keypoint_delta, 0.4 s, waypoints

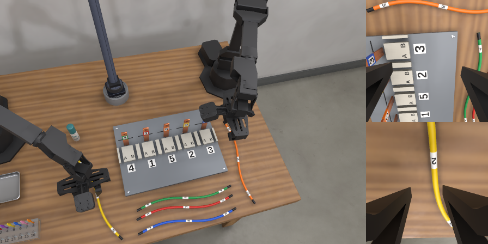R -225 940 242, 9 97 -24, 94 -1 33, 30. L 209 804 431, -3 100 -3, 16 -2 -99, 66. Camera 999, 7 87 49, 100 -8 0

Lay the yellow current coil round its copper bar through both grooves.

R500502501505501502497500499 L502500502498500499503500500
